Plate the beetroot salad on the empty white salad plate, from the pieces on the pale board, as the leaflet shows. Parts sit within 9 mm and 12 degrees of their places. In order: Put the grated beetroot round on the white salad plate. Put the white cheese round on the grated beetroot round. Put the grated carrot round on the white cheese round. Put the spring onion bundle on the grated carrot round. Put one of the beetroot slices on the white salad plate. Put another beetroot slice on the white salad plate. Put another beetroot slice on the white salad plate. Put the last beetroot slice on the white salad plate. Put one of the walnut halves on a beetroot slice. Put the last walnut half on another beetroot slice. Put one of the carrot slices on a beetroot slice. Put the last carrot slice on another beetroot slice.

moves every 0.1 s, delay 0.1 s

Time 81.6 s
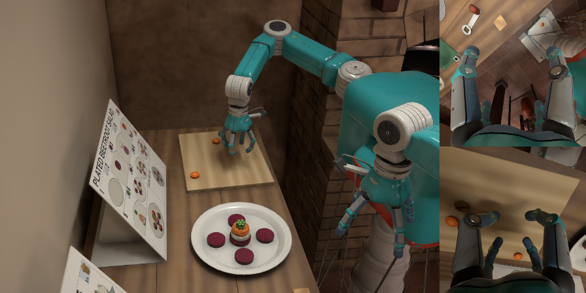C533 R515688544500600500459500409057t500465623i535500623m500535623r465500623e550617602 L575639398499600500477500597126t500573623i573500623m500427623r427500623e619600341

R492498548500496500500
R493499542500496500500
R495501535500496500500
R496502524501497500500
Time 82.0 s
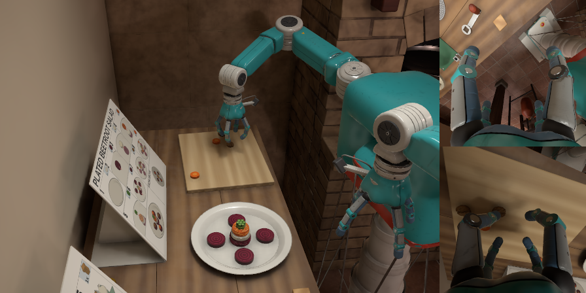C533 R511688563500600499465499406057t500465623i535500623m500535623r465500623e561616610 L575639398499600500477500597126t500573623i573500623m500427623r427500623e619600341

R498503514501498500500
R500501506
hold
hold
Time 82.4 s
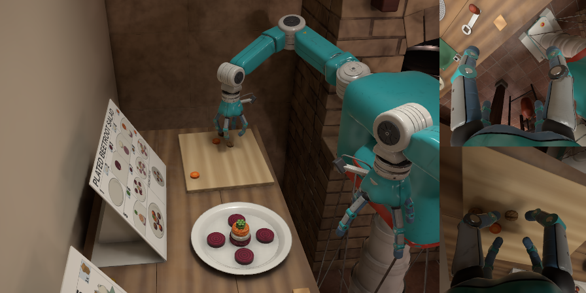C533 R510690569500600500468500405057t500465623i535500623m500535623r465500623e564616612 L575640398499600500476500597126t500573623i573500623m500427623r427500623e619600341

hold
R500499500
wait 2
R500507501500503500500t500505500i496500500m500496500r503500500
R499514502500507500500i495500500r504500500
R500517501t500505500i495500500m500495500
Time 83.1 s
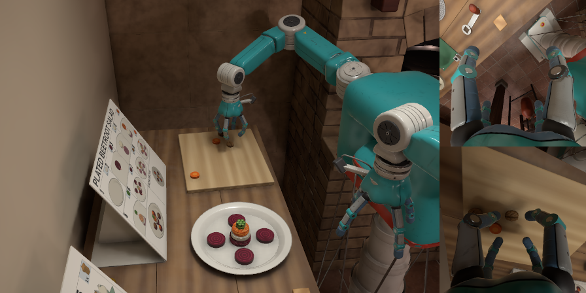C533 R510691569500600500466500406056t500466623i535500623m500535623r466500623e563616612 L575639397499600500476500597126t500573623i573500623m500427623r427500623e619600341

R500516500t500503499i496500499r503500499
R501513500t500504499i495500499m500495499r505500499
R501507501t500501500i499500500m500499500r501500501
R501503500t500499500r500500501
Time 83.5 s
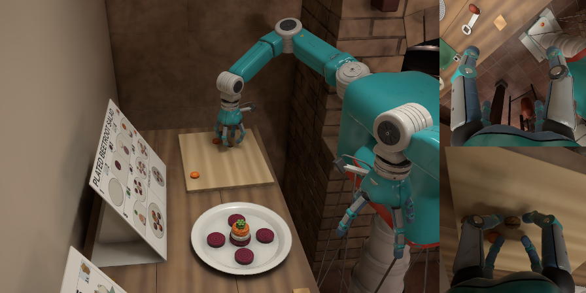C533 R509698569500600500462500408045t500471623i529500623m500530623r470500622e562619612 L575640397499600500476500597126t500573623i573500623m500427623r427500623e619600341

hold
Rt500499500
hold
hold
R501503500t500504500i496500500m500496500r505500500
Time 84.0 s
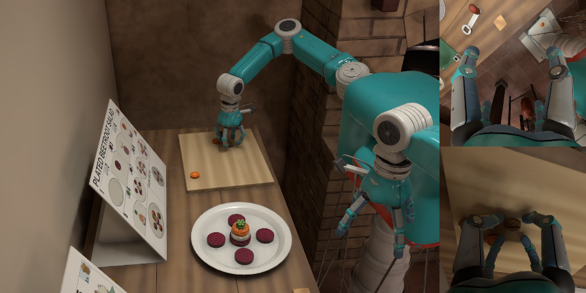C533 R509699569500600500462500408045t500470623i529500623m500529623r470500623e561619612 L575640398499600500476500597126t500573623i573500623m500427623r427500623e619600341

R501507500
R501507500t500504500i495500500m500496500r505500500
R500504500t500504500i495500500m500496500r505500500
Rt500504500i496500500m500496500r504500500
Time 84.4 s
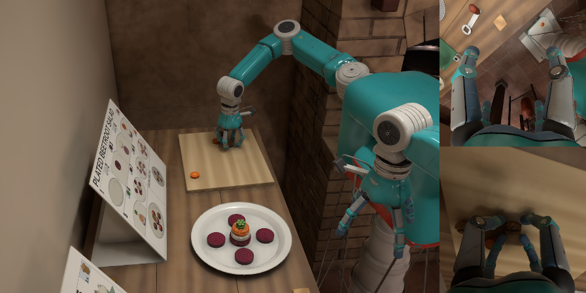C533 R509702569500600500462500408037t500475623i525500623m500525623r475500623e561620611 L575639398499600500476500597126t500573623i573500623m500427623r427500623e619600341

R501501500499500500500t500504500i495500500m500496500r504500500
Rt500504500i495500500m500496500r504500500
Rt500504500m500496500r504500500
Rt500504500i495500500m500496500r504500500
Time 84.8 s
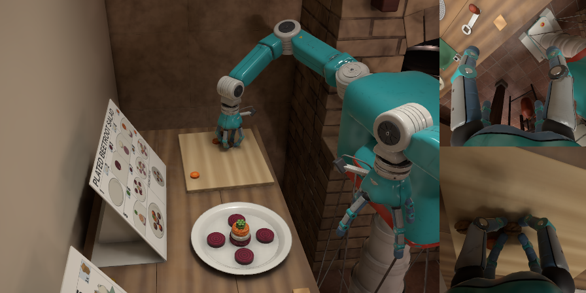C533 R509702569499600500462499408029t500479623i520500623m500522623r479500623e561620612 L575640397499600500476500597126t500573623i573500623m500427623r427500623e619600341

Rt500499500i500500501m500501500r504500500
Rt500502499i496500499m500496499r503500499
Rt500504499i495500498m500494498r505500498
R501500501t500504499m500494498r504500498
R501496500i495500498m500495498
R501491499
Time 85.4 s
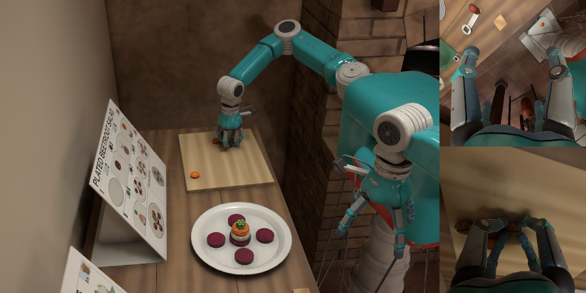C533 R509702569500600500462500408027t500480623i519500623m500520623r481500623e561620612 L575640397499600500476500597126t500573623i573500623m500427623r427500623e619600341

R500487496
R499484487500496500500
R498483477500492500500e489495492
R496486464500488500500
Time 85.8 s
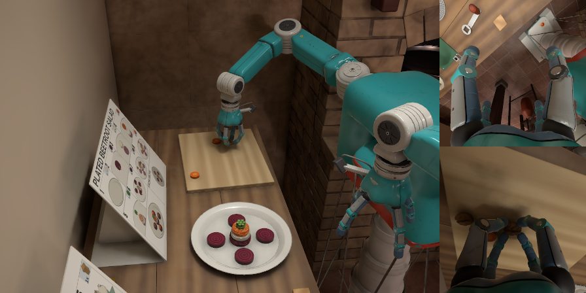C533 R509696565500600500466500406027t500480623i519500623m500520623r480500623e561619611 L575639398499600500476500597126t500573623i573500623m500427623r427500623e619600341

R495490455500486500500
R494494451500485500500
R494496450500485500500
R494498450500485500500
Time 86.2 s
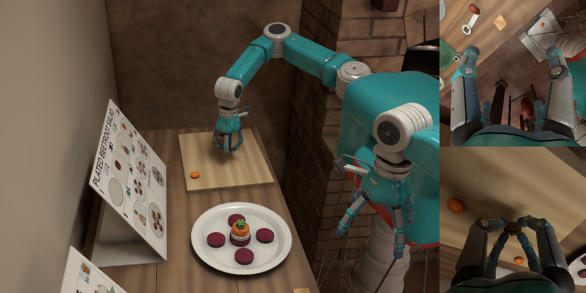C533 R507693545500600500486500401027t500480623i519500623m500520623r480500623e550620603 L575639398499600500476500597126t500573623i573500623m500427623r427500623e619600341

R494498450500484501500
R494499450500484501500e472505465
R495499450500485500500e474504463
R495498450500485500500e476506461
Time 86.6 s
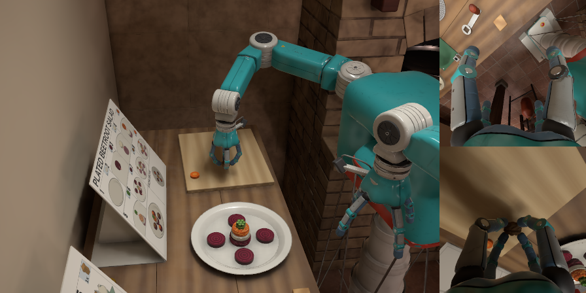C533 R505693523500600500510500400027t500480623i519500623m500520623r481500623e537623589 L575640398499600500476500597126t500573623i573500623m500427623r427500623e619600341

R494498450499485500500e479506459
R494499451499484500500e481505456
R495499450500484501500
R495499450500485501500
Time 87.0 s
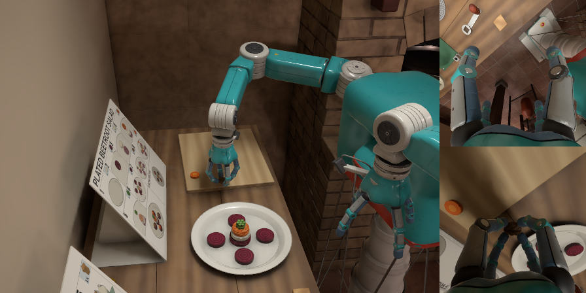C533 R503693501500600500533500406027t500480623i519500623m500520623r481500623e528625570 L575640398499600500476500597126t500573623i573500623m500427623r427500623e619600341

R494498450499485501500
R494499451499485500500
R494499450500484500500
R495499450500484501500
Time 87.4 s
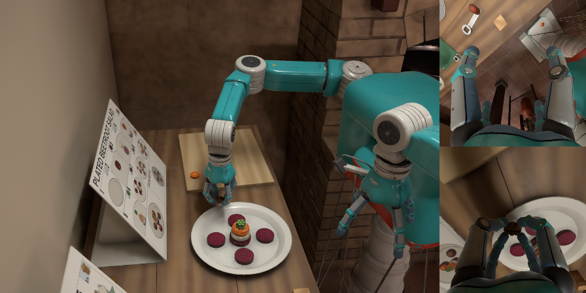C533 R500693479500600500554500416027t500480623i519500623m500520623r481500623e524629549 L575639398499600500476500597126t500573623i573500623m500427623r427500623e619600341

R495499451500485501500e505502449
R495500457500485501500
R496500464499485501500
R498502476499488500500
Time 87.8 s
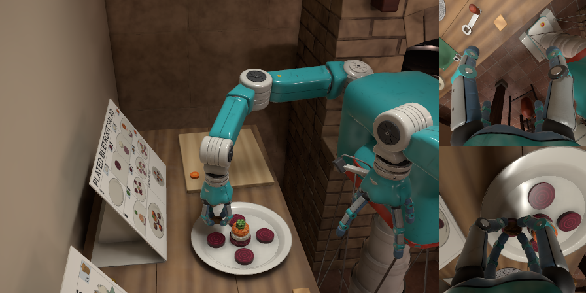C533 R498693459500600500572500431027t500480623i519500623m500520623r481500623e526631527 L575640397499600500476500597126t500573623i573500623m500427623r427500623e619600341

R499501486500492501500
R500500495500497501500
hold
hold
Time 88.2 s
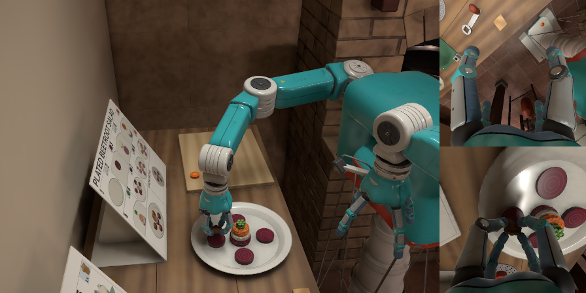C533 R498694454500600500578500438027t500480623i519500623m500520623r481500623e529632519 L575640397499600500476500597126t500573623i573500623m500427623r427500623e619600341

hold
hold
R501506499500492500500
R501513499500485500500
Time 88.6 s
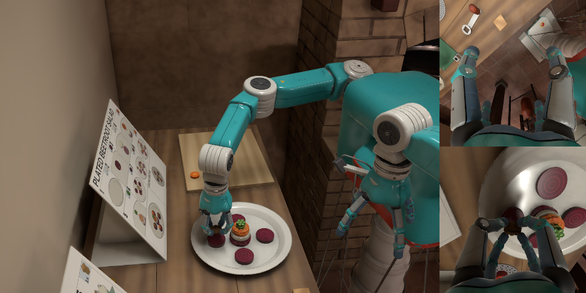C533 R498694454500600500579500439027t500480623i519500623m500520623r481500623e529633519 L575640397499600500476500597126t500573623i573500623m500427623r427500623e619600341

R501515499500489500500
R501512500500496500500
R501508500
R501504500
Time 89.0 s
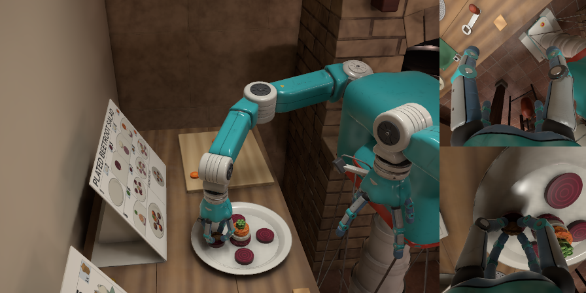C533 R498701453500600500587500450027t500480623i519500623m500520623r481500623e529636518 L575640397499600500476500597126t500573623i573500623m500427623r427500623e619600341

hold
hold
Ri496500499m500497499r503500499
Rt500501500i499500500m500499500r501500500
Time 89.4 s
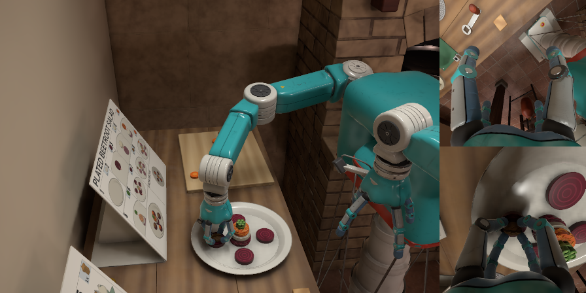C533 R498702453500600500586500450027t500480623i519500623m500520623r480500623e530637518 L575640397499600500476500597126t500573623i573500623m500427623r427500623e619600341

R500498501t500499500i501500500m500501500r499500500
Rt500498500i502500500m500502500r498500500
R500497500t500496500i504500500m500503500r497500500
R501494500t500495500i505500500m500504500r495500500
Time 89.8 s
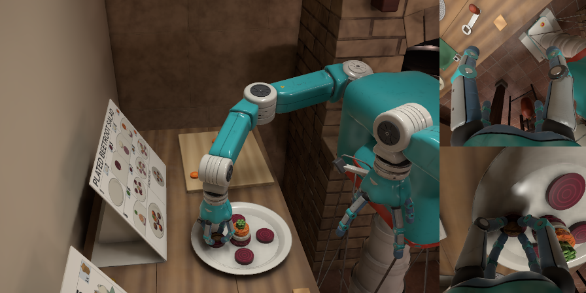C533 R498702453500600500586500450030t500479623i521500623m500522623r479500623e530637518 L575640397499600500476500597126t500573623i573500623m500427623r427500623e619600341

R501488500t500492500i509500500m500507500r492500500
R501482503i507500500
R501475510500503500500
R502472521500507500500e492480525
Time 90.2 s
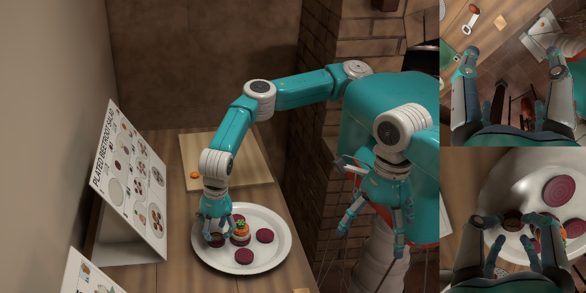C533 R498696454500600500586500449044t500471623i528500623m500528623r472500623e529635519 L575640397499600500476500597126t500573623i573500623m500427623r427500623e619600341

R503478536500511500500
R503487548500513500500
R503494554500514499500
R504497555500515499500
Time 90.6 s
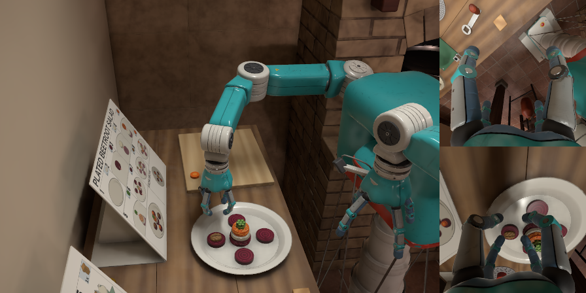C533 R498688471499600500576500435046t500470623i530500623m500529623r471500623e525628535 L575640397499600500477500597126t500573623i573500623m500427623r427500623e619600341

R504499554500515499500e503492551
R504499554500514500500e507492550
R504499555501514500500
R504499555500514499500
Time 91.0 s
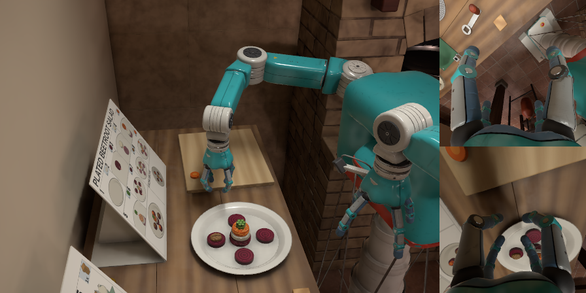C533 R499688495499600500560500420046t500470623i530500623m500529623r471500623e525625559 L575639397499600500476500597126t500573623i573500623m500427623r427500623e619600341

R503498555500514499500
R503498554501514500500
R504499555501514500500
R504499555500514500500e525492539
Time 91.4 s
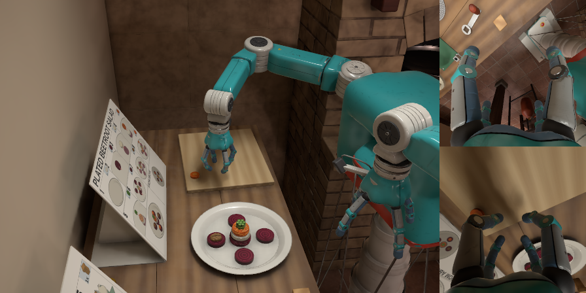C533 R500688519500600500542500409046t500470623i530500623m500529623r471500623e532624580 L575640397499600500476500597126t500573623i573500623m500427623r427500623e619600341

R504498554500514500500e527491536
R504498553500514500500e528493533
R503499554500514499500e529493530
R503499555500514500500
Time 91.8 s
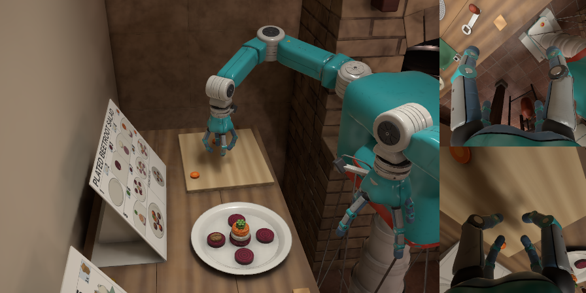C533 R501688543500600500521500402046t500470623i530500623m500529623r471500623e544621597 L575639397499600500476500597126t500573623i573500623m500427623r427500623e619600341

R503499554501514500500
R503498554501515500500
R503499554500515500500
R504500553500514500500
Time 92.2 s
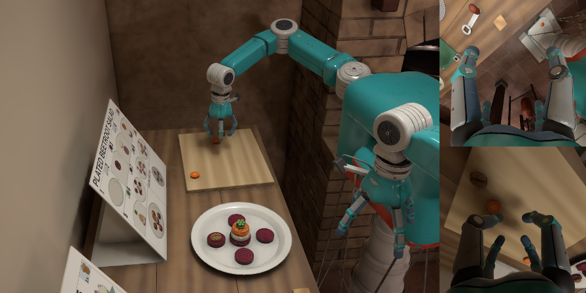C533 R501688567500600500499500400046t500470623i530500623m500529623r471500623e556618608 L575639397499600500476500597126t500573623i573500623m500427623r427500623e619600341

R503501547500514500500
R502501536500513500500
R502501524501511500500
R501502514501507500500
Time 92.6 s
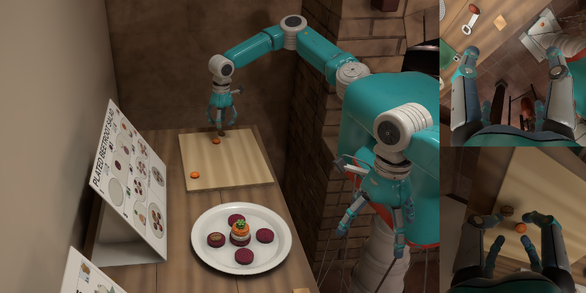C533 R502689585500600500479499402046t500470623i530500623m500529623r471500623e566616613 L575639398499600500476500597126t500573623i573500623m500427623r427500623e619600341

R500501507500503500500
hold
hold
R501498499
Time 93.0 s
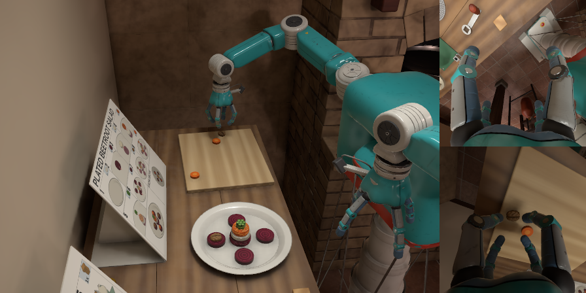C533 R502690588500600500475500403046t500470623i530500623m500529623r471500623e567616614 L575640398499600500476500597126t500573623i573500623m500427623r427500623e619600341

hold
hold
hold
R501506500
R501514499
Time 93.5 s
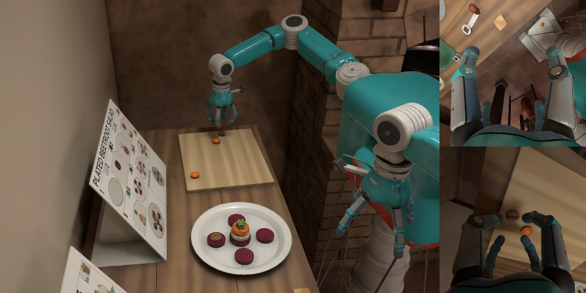C533 R502690588500600500475500403046t500470623i530500623m500529623r471500623e567616614 L575640398499600500476500597126t500573623i573500623m500427623r427500623e619600341

R501518500
R501516500
R501512500
R501507500
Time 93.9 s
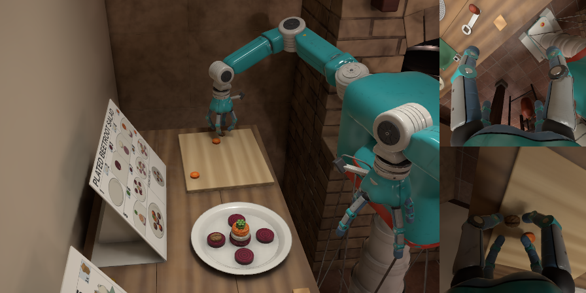C533 R502697587500600500475500403046t500470623i530500623m500529623r471500623e565619614 L575640398499600500476500597126t500573623i573500623m500427623r427500623e619600341

R501503500
hold
hold
hold
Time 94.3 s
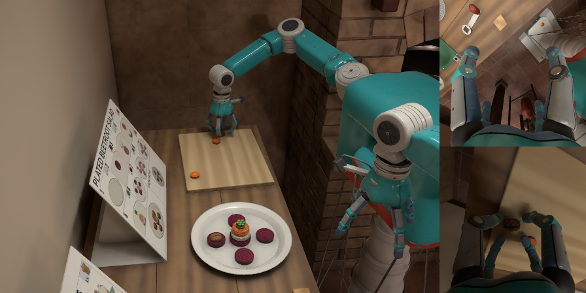C533 R502699587500600500475500403046t500470623i530500623m500529623r471500623e565619613 L575639398499600500476500597126t500573623i573500623m500427623r427500623e619600341

hold
R500503501t500506500i494500500m500495500r505500500
R500507501
R501507501t500506500i494500500m500495500r505500500
R501503501500501500500t500506500i494500500m500494500r505500500
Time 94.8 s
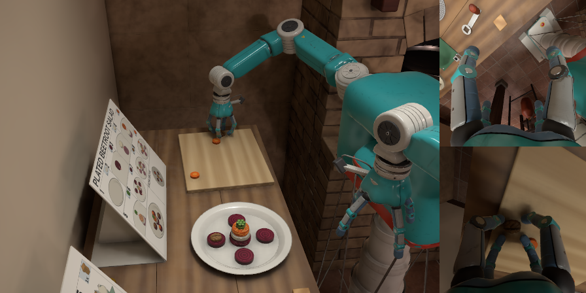C533 R502701587500600500475500403039t500474623i526500624m500527623r474500623e564620613 L575640398499600500476500597126t500573623i573500623m500427623r427500623e619600341

R501502500t500506500i494500500m500495500r505500500
Rt500506500i494500500m500494500r505500500
Rt500506500i494500500m500494500r505500500
Rt500502500i496500500m500499500r505500500
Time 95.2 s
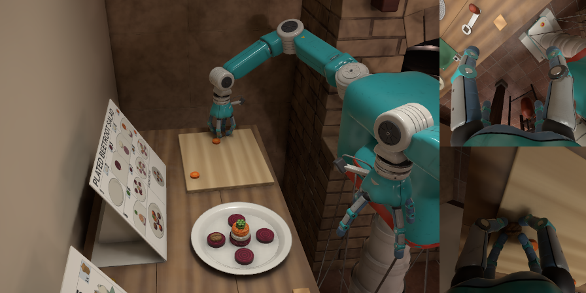C533 R502702588500600500474500403028t500480624i521500624m500521623r479500623e564620613 L575639397499600500476500597126t500573623i573500623m500427623r427500623e619600341

Rt500504498i494500498m500495498r505500498
Ri494500497m500494497r505500497
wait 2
R500500501
R500497500
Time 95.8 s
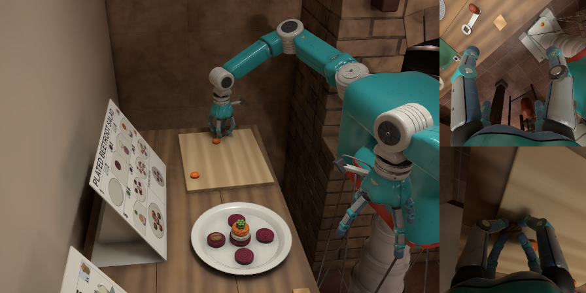C533 R502702587500600500474500403025t500482623i520500623m500520623r480500623e564620613 L575640397499600500476500597126t500573623i573500623m500427623r427500623e619600341

R501492499
R502486496500499500500
R503483488500497500500e499492498
R505483477500494500500
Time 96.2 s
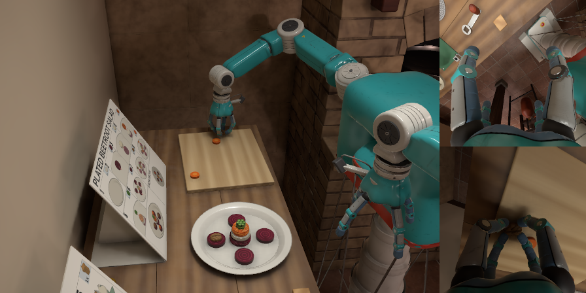C533 R502699587500600500475500403025t500482623i520500623m500520623r480500623e565619613 L575639398499600500476500597126t500573623i573500623m500427623r427500623e619600341

R507486463500490500500
R509490453500488500500
R511493448500487500500
R511496448500487500500
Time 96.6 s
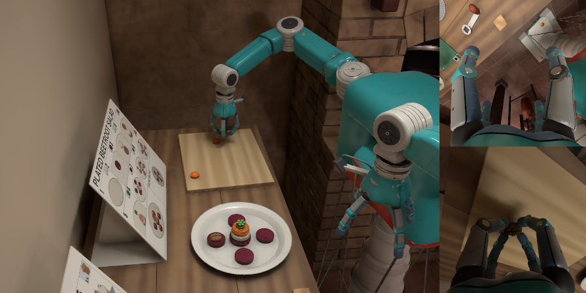C533 R506693572500600500488500401025t500482623i520500623m500520623r480500623e562618611 L575640398499600500476500597126t500573623i573500623m500427623r427500623e619600341

R511497448499488500500
R511499448499488500500
R511499448500487500500e472505478
R510498448500487500500e470504473
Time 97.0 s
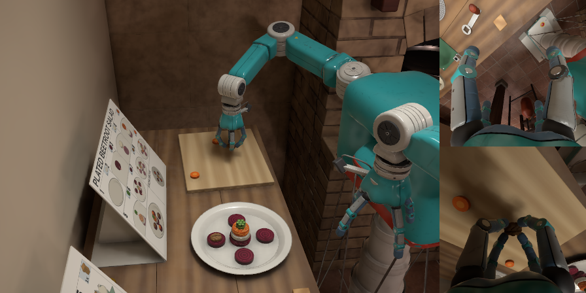C533 R511693549500600500507500400025t500482623i520500623m500520623r480500623e552620605 L575639398499600500476500597126t500573623i573500623m500427623r427500623e619600341

R511499447499487499500e470506470
R511500448499488500500e471508467
R511499448500488500500e472507465
R511498448500487500500e473505460
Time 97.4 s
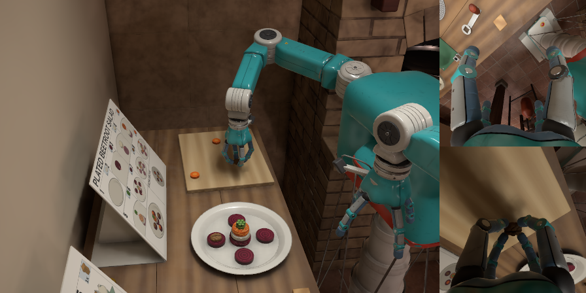C533 R515693526500600500526500403025t500482623i520500623m500520623r480500623e540622592 L575640398499600500476500597126t500573623i573500623m500427623r427500623e619600341

R511498448500487500500
R510499448499487500500
R511499447499487500500
R511498448500488501500
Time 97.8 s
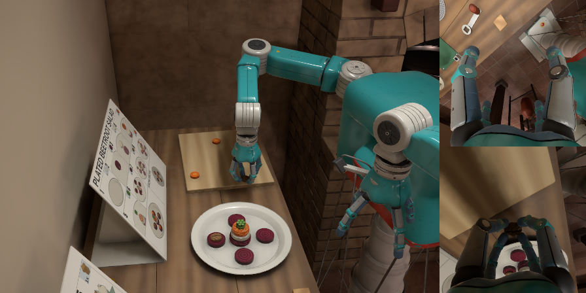C533 R520693503500600500545500410025t500482623i520500623m500520623r480500623e529625574 L575639397499600500476500597126t500573623i573500623m500427623r427500623e619600341

R511498448500488501500
R510499448499487500500
R510499449499487500500e496502449
R511499449500487500500 Le500500500
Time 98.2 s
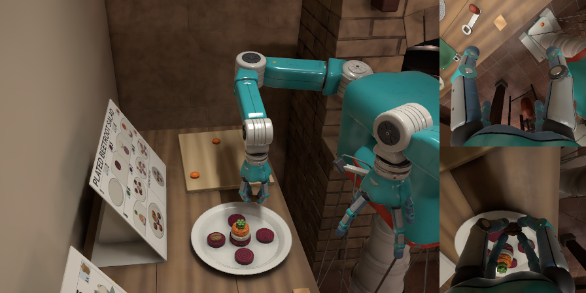C533 R525693480500600500561500421025t500482623i520500623m500520623r480500623e524628552 L575640397499600500476500597126t500573623i573500623m500427623r427500623e619600341

R510500456500488500500
R508502466499488500500
R504500477499491501500
R504502487499494501500
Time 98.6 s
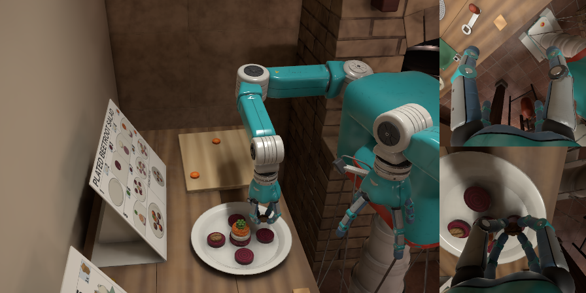C533 R530693461501600500575500434025t500482623i520500623m500520623r480500623e525630532 L575640397499600500477500597126t500573623i573500623m500427623r427500623e619600341

R502501494
R501500498500499500500
hold
hold
